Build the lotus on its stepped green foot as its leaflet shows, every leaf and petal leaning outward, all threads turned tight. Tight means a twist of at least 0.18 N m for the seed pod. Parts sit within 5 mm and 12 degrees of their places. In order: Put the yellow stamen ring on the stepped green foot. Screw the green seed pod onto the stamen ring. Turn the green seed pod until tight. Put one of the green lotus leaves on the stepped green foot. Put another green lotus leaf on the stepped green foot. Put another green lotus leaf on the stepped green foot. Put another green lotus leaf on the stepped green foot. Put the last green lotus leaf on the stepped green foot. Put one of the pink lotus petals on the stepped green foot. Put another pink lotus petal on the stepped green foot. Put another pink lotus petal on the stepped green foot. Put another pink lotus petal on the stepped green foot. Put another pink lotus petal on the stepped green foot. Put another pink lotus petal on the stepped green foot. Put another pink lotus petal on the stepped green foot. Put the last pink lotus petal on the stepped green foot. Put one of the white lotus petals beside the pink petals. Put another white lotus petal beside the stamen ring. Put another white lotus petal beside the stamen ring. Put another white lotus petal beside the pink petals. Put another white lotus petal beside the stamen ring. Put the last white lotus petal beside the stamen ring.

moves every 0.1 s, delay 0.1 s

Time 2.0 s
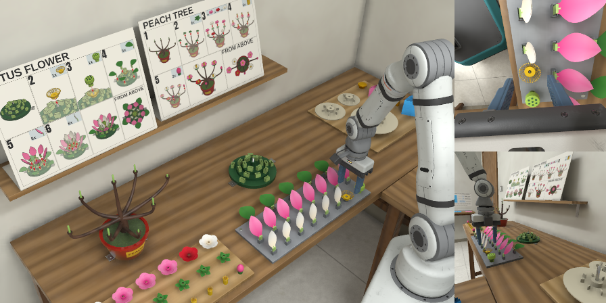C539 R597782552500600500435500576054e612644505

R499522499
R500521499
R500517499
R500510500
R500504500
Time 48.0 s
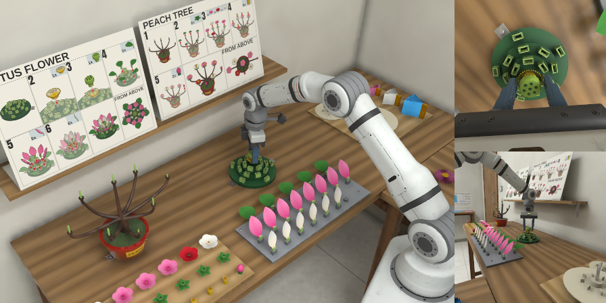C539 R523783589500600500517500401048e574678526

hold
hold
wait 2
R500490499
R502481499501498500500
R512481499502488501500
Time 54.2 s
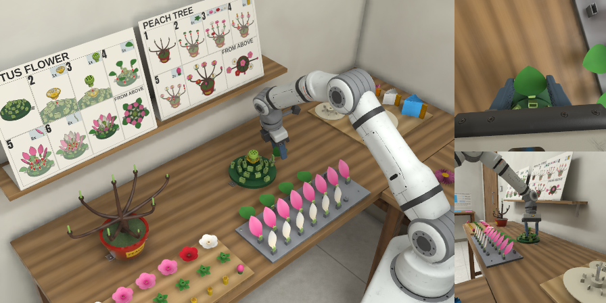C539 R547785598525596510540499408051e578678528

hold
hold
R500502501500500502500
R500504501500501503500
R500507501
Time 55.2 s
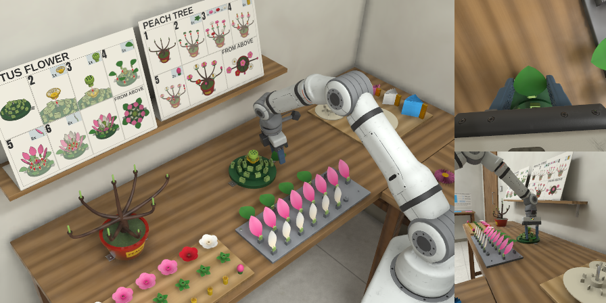C539 R546790598523597510537501407051e577680529

hold
R500502500499500500509
hold
hold
hold
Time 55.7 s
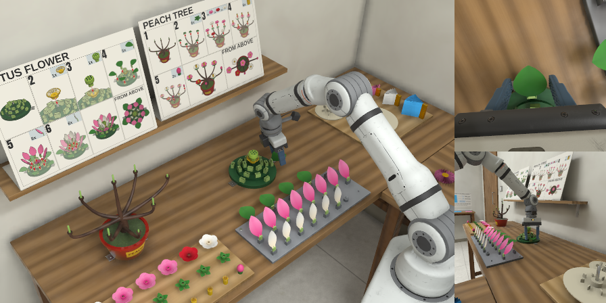C539 R546791598523597509537500407060e577681530

hold
hold
R499489499
R499480498500497501500
R503478492498485502500
R510484485495471502500
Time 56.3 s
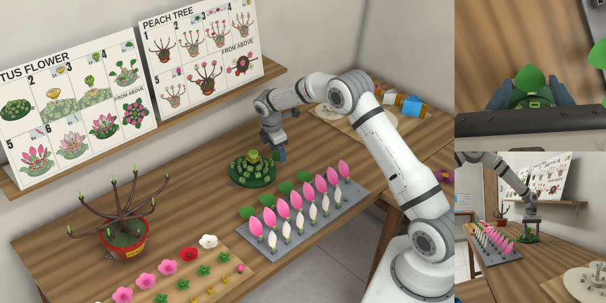C539 R545787598523597510538500408060e578678529

R516490479494459503500
R519493476493452504500
R521495474494448503500
R521497474496447503500
R520498474498446503500
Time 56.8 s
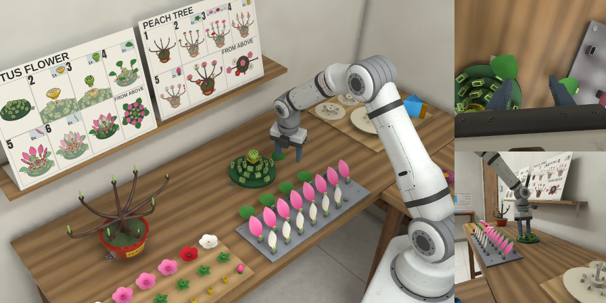C539 R554782587509599512592497461060e586664521

R520499474500446503500
R520500475502447503500
R519502476503450502500
R516505481503459501500
R511509486503469501500
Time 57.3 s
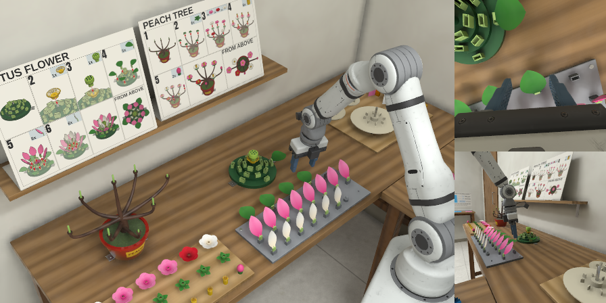C539 R564782574492599514588501547060e597653513

R505508493502483500500
R502504497501493500500
R500500499
hold
hold
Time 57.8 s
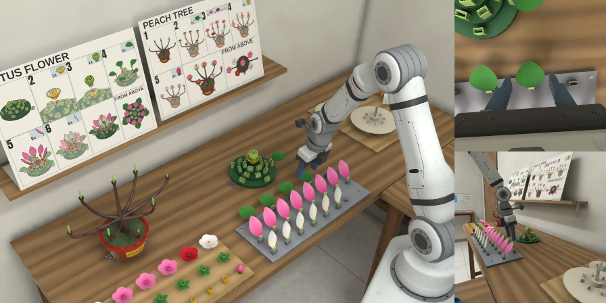C539 R566784571488598514576500565060e599652513

R499506501
R498512502501500500500
R497516503
R498514503
R499509502
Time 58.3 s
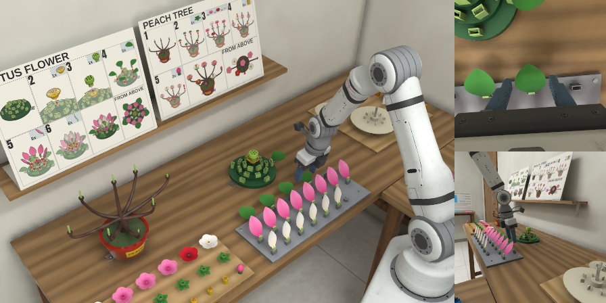C539 R565788572488598515576499564060e597654515

hold
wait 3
R500500499500500500497
hold
hold
R500500500500500500497
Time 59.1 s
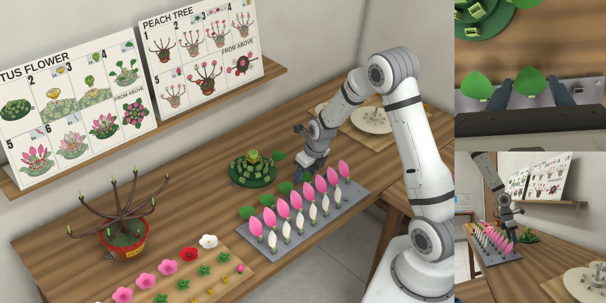C539 R565791572488598515576499564057e596656517

hold
R500500500500500500497
hold
R500500500500500500497
hold
hold
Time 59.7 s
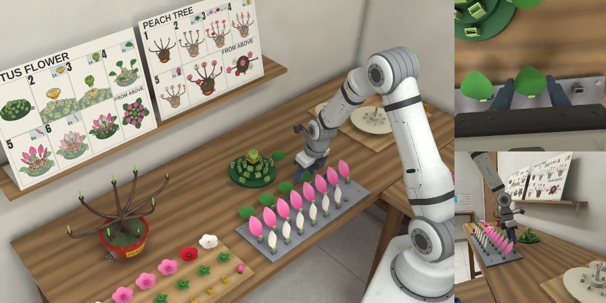C539 R565791572488598515576499564051e596656517

R500498500
R500490501
R498481503
R489474511500504500500
R478474520500509500500
R466480532501514500500
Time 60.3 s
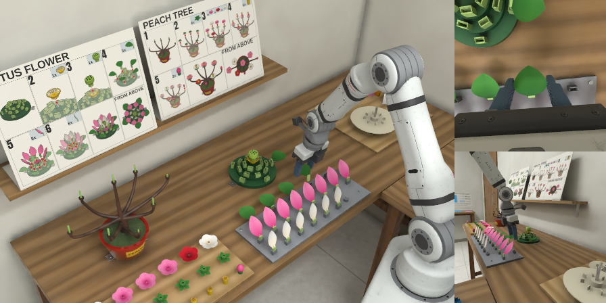C539 R563785574488598515577499563051e598653514

R459488539502518500500
R455495543502519501500
R454499544502520501500
R454503543503520501500
R454505543503519501500
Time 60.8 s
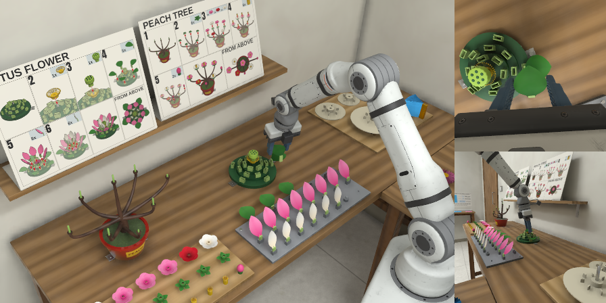C539 R544779593493598520592498538051e587662520

R457508541503518502500
R462509537503516502500
R472512527503512501500
R482512517502508501500
R492508508
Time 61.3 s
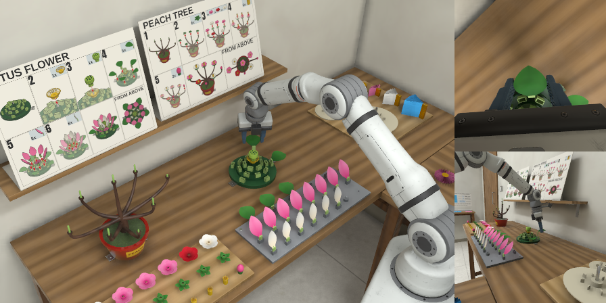C539 R523784612499597526600499509051e574683530

R497503503
hold
hold
hold
R500501499499500500500
R500504499498500500500
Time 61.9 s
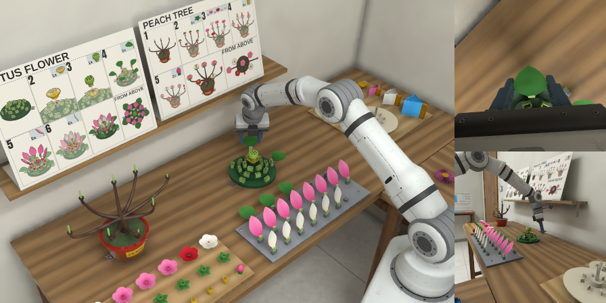C539 R522785613499596527600499507051e573687531

R500507500
R500509500
R500511499
R500512498
R500508499
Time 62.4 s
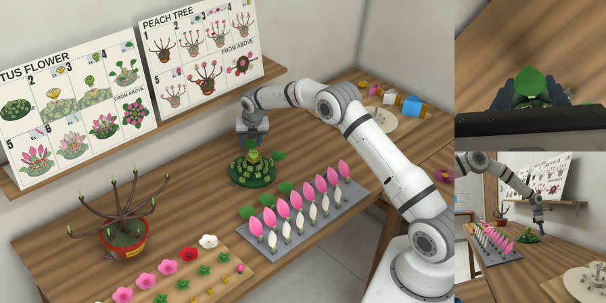C539 R522789613499597525600499507051e572689532

hold
hold
R500501499500500500509
hold
hold
hold
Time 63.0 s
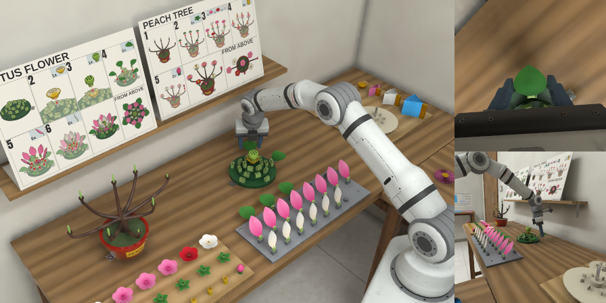C539 R521791613499597525600499507059e572690532

hold
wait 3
R500489499
R501478496
R505466489499497500500
R511464479499493499500
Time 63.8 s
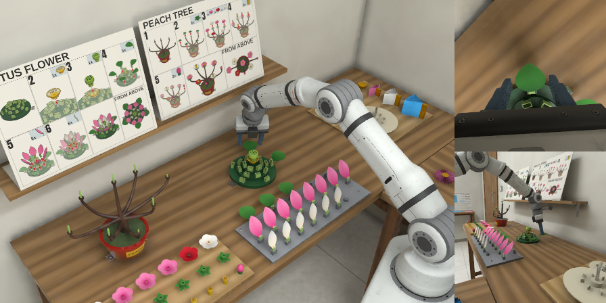C539 R522785612499597525600499507060e573687531

R519468464498488499500
R526477449497483499500
R531488440497480499500
R533496437497479499500
R532504437497479499500
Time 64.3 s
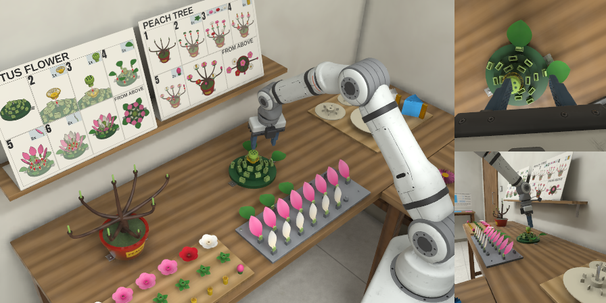C539 R533774590494598521595499532060e582665519

R532509438497480499500
R530515441498481499500
R528519446498482500500
R520521462498487500500
R512521478499493500500
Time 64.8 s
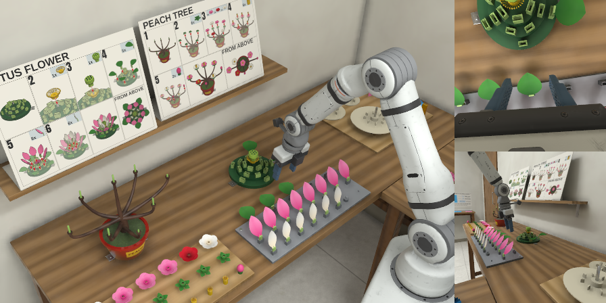C539 R548780561489598515579500561060e591651506

R504514491
R501506497500499500500
R500500500
hold
hold
R499506501
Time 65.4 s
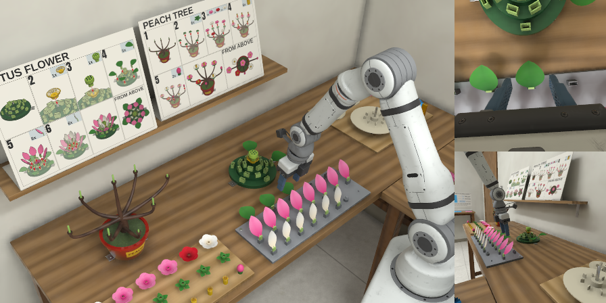C539 R549784558488598514576500565060e591651506

R498512502501501500500
R498516503
R498514502
R499509501
hold
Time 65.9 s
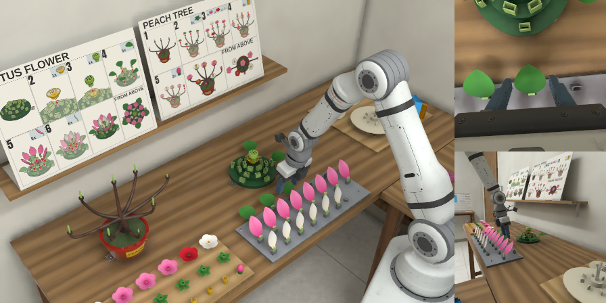C539 R549789558488598515577499564060e588654509

hold
hold
R500500500500500500497
hold
hold
hold
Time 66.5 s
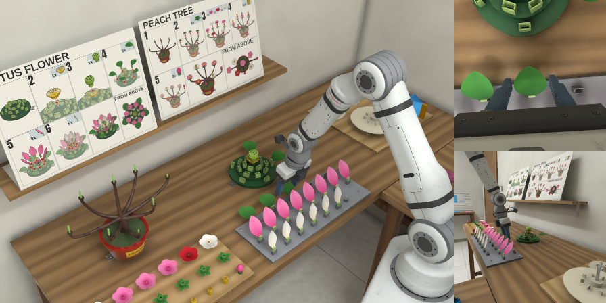C539 R548791559488598515577499564057e587655509

R500500500500500500497
hold
R501500500500500500497
hold
R500500500500500500497
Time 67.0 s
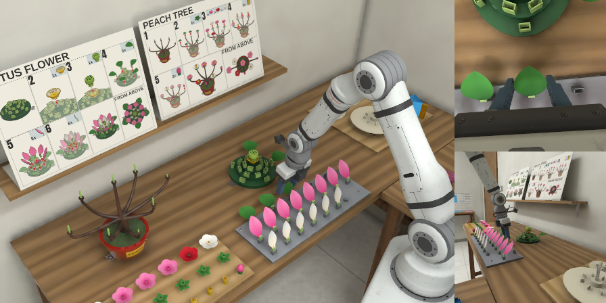C539 R548791559488598515577499564052e587655509

R500500500
R499494500
R499485501
R491476506500497501500
R480473515500492501500
R465474526500487501500
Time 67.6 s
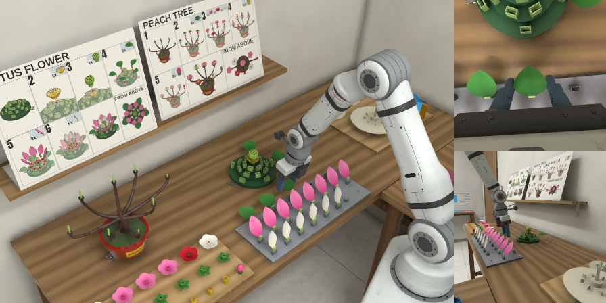C539 R547786559488598515576500565051e589653507

R455477533500483501500
R448481537501481502500
R446485539501480502500
R445491540501480502500
R445497541501480502500
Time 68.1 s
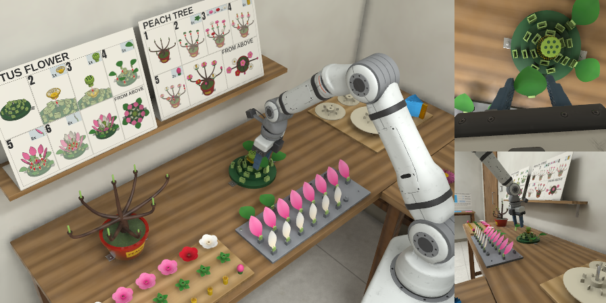C539 R526775575482598511555500584051e583659512

R447505539502480503500
R452516535502482503500
R464524527502487503500
R479528516501493502500
R492521506501497501500
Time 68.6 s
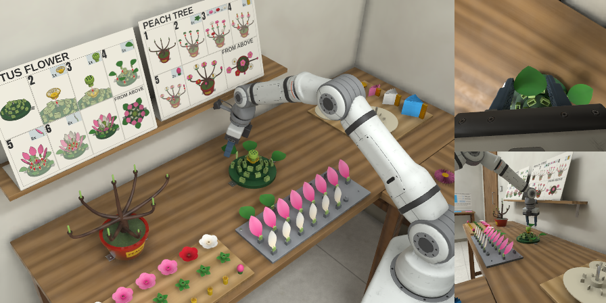C539 R503778592477597507528500596051e570682525

R498511501
hold
hold
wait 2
R501501500500500499500
R501503500499500497500
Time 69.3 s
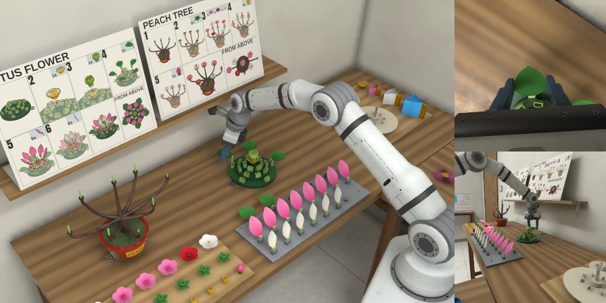C539 R499785595475597506524500597051e568687527

R500506499
R500509500
R501511499
R502512500
R501508500
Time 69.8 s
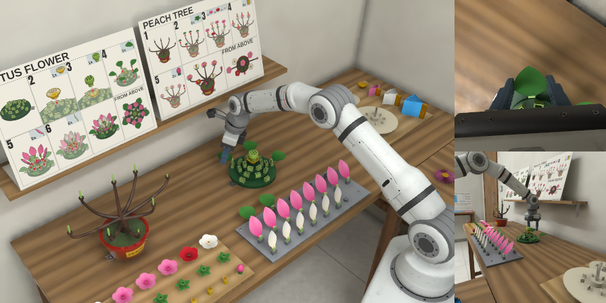C539 R499788595478597506524500597051e567689528

hold
hold
R501500500500500500509
hold
hold
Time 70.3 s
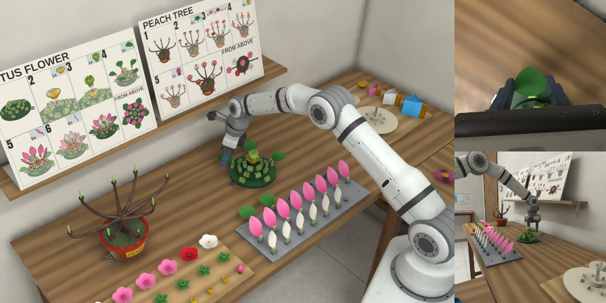C539 R500790594478597506524500597054e567690529

R500500500
hold
hold
R501489499
R503479498
R508471490500503500500
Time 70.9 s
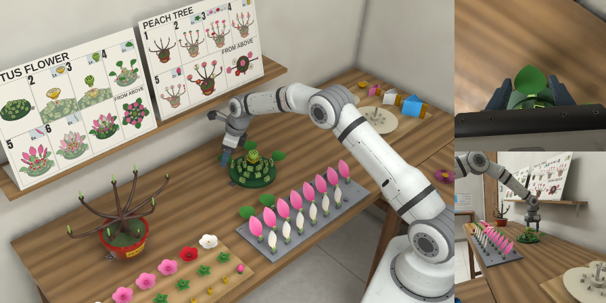C539 R500788594478597506524500597060e567689528

R514472480500507499500
R522478465499512498500
R531485453499517498500
R536494446498519498500
R537498443498520498500
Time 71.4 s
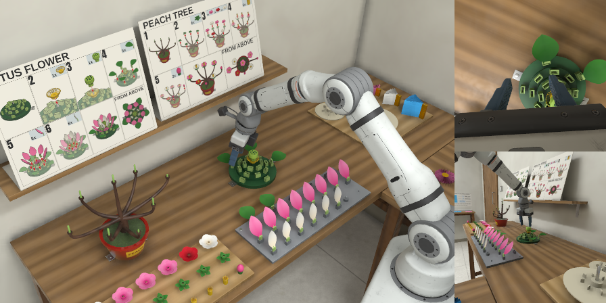C539 R510778579481598509542500591060e573671519

R537503444499520498500
R536506445499520499500
R535509447499519499500
R532511452499517499500
R523513464499513499500
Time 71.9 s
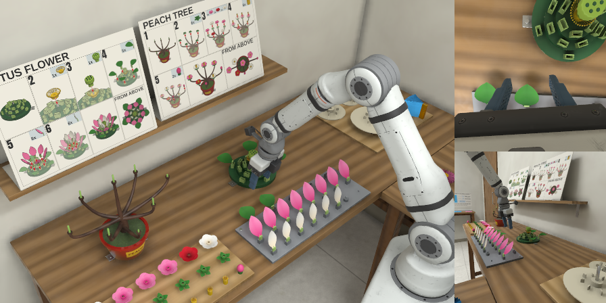C539 R526779555485598513567501574060e582654503

R514513477499508499500
R507509490
R503504497500501500500
hold
hold
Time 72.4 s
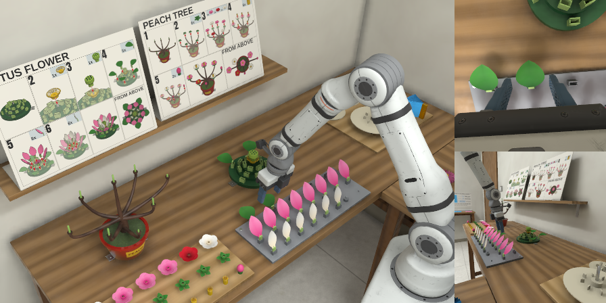C539 R533784544488598514576500565060e583651499

R499506501501500500500
R498512502502501500500
R497516503
R497515503
R499509502
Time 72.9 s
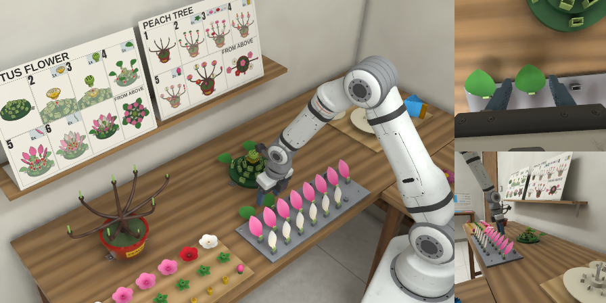C539 R532789545488598516577499564060e580654500

hold
R500500500
hold
R500500500
R500499500500500500497
hold
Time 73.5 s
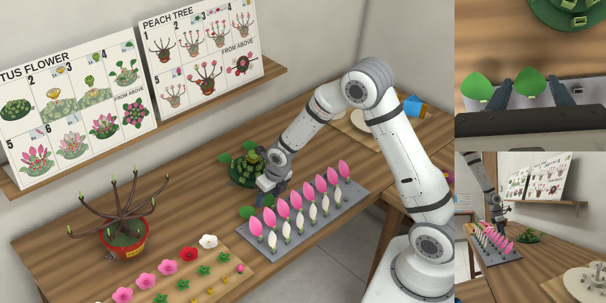C539 R532791545487598516577499564060e579655502

R500500500500500500497
hold
R500500500500500500497
hold
R500499500500500500497
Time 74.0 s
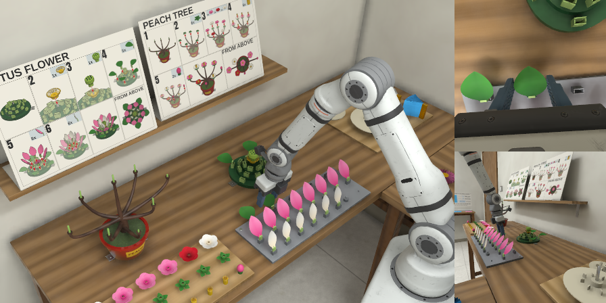C539 R532790545488598516577499564051e579655502

hold
R500500500
hold
R500495500500499500500
R499486501500498500500
R495482505499489499500
R489485511498475497500
R484490517497462496500
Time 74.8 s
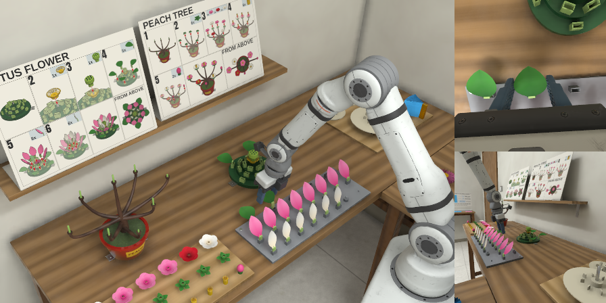C539 R531786546487598515573499568051e581653500

R481493520497454496500
R480495520497449498500
R479496521497448500500
R479497521497448502500
R479498521497448503500
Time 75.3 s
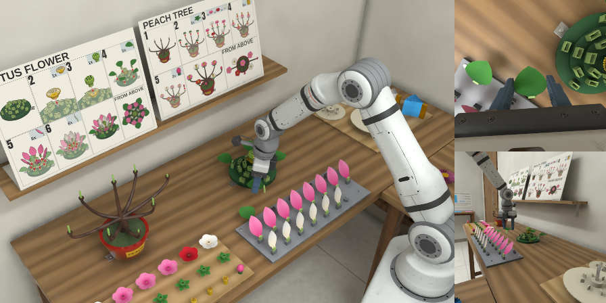C539 R522783555487599499506501600051e578659508

R479499521497449505500
R479500521497449507500
R482503519497454508500
R487507514498465507500
R491508509499478505500
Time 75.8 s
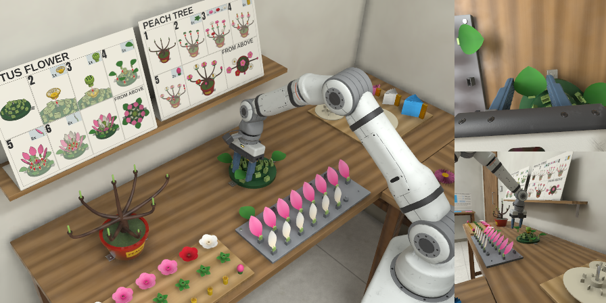C539 R513782565487598483433504574051e572673519

R496505504500490503500
hold
hold
hold
R500501499501500500500
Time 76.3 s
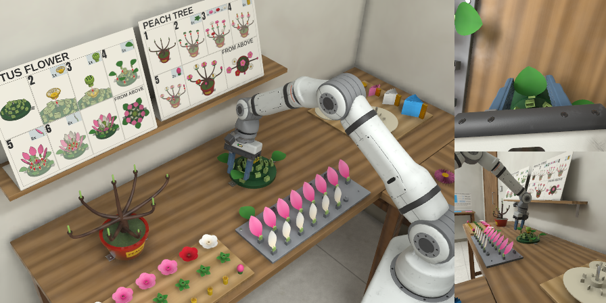C539 R510785568486596478415500553051e571678522

R501503498
R501506498501500500500
R501509500
R501511501
R501511501
